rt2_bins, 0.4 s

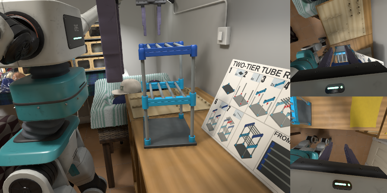R 299 -366 341, 0 -1 -100, 0 -100 1, 50. L 419 243 389, -1 0 -100, 100 -4 -1, 50. Base. Camera 333 -706 406, 4 95 -32, 100 -6 -6

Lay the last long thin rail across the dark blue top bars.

1 128 128 128 128 128 128 156 128 128 128 128 128 128 155 128 128 128
